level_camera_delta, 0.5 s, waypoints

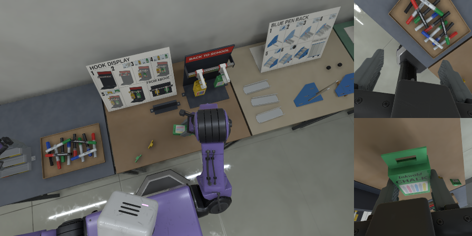R 38 1011 255, -47 88 -11, -7 -16 -98, 52. L -619 738 84, 0 100 0, 63 0 77, 94. Base. Camera 1919, 0 95 30, 100 0 0

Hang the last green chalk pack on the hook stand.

R554488534474604499491 L500500500 B500500500
